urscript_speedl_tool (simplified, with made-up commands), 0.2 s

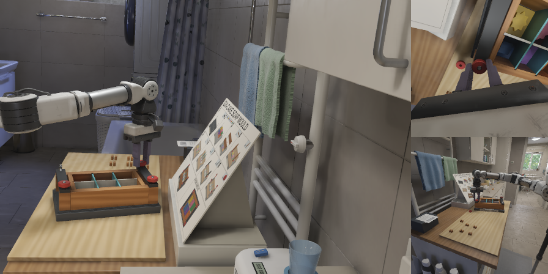R -165 437 1344, 0 100 0, -62 0 -78, 29. Camera 552, 2 25 97, 100 -7 0

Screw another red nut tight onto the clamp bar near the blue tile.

speedl(in_tool([-0.003, -0.001, 0.001, 0.00, 0.02, 2.17]), a=5)
rq_move(255)
